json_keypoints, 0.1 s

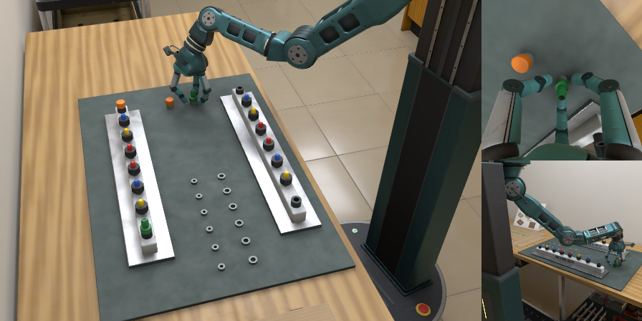R 456 -403 896, 0 1 -100, -100 9 0, 37, tips 0 -27 152, 24 14 152, -23 14 152. Base. Camera 922 845 1804, -34 -67 -66, -90 44 0
{"arm": {"points": [456.6, -403.9, 1016.1, 484.8, -405.7, 896.0, 427.6, -400.8, 896.2], "thumb": [0.0, -26.6, 152.1], "index": [23.7, 13.7, 152.0], "middle": [-23.5, 13.6, 152.3]}, "base": [0.0, 0.0, 0.000]}

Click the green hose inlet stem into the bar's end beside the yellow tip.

{"arm": {"points": [456.6, -403.7, 1016.1, 480.9, -405.2, 896.0, 431.5, -401.0, 896.2], "thumb": [0.0, -22.6, 152.1], "index": [20.7, 11.7, 152.0], "middle": [-19.5, 11.5, 152.3]}}
